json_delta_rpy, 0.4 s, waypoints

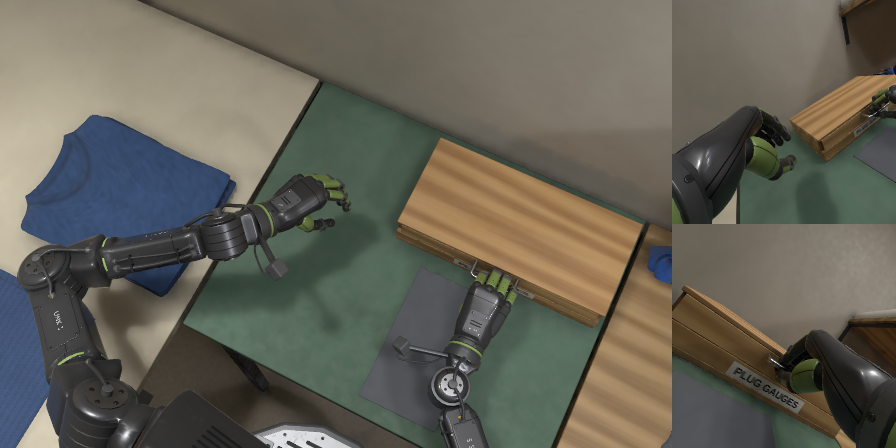R 561 -165 911, 77 0 -64, 64 2 77, 0, tips 15 43 124, 21 52 125, 5 51 123, -12 57 120, -27 56 109. L 518 114 1028, 33 -39 -86, -86 24 -45, 23, tips 15 -28 124, 21 -65 125, 4 -66 125, -12 -67 122, -27 -68 110. Base. Camera 84 -174 2371, 29 19 -94, 45 -89 -4

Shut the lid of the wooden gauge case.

{"right": {"position": {"x": -1.3, "y": -0.4, "z": 2.6}, "rotation": {"roll": 0.3, "pitch": 0.0, "yaw": -0.1}, "thumb": {"thumb_x": 0.0, "thumb_y": -2.4, "thumb_z": 0.2}, "index": {"index_x": -0.1, "index_y": 2.3, "index_z": 0.2}, "middle": {"middle_x": 0.0, "middle_y": 2.0, "middle_z": 0.0}, "ring": {"ring_x": 0.0, "ring_y": 2.0, "ring_z": 0.0}, "little": {"little_x": 0.0, "little_y": 1.6, "little_z": 0.1}}, "left": {"position": {"x": -0.1, "y": 0.3, "z": 0.3}, "rotation": {"roll": -0.6, "pitch": 0.1, "yaw": 0.1}, "thumb": {"thumb_x": -0.1, "thumb_y": 0.3, "thumb_z": -0.3}, "index": {"index_x": 0.0, "index_y": 0.1, "index_z": 0.0}, "middle": {"middle_x": 0.0, "middle_y": 0.1, "middle_z": 0.0}, "ring": {"ring_x": 0.0, "ring_y": -0.1, "ring_z": 0.0}, "little": {"little_x": 0.0, "little_y": -0.2, "little_z": 0.0}}, "base": {"forward": 0.0, "left": -0.1, "turn_left": 0.0}}
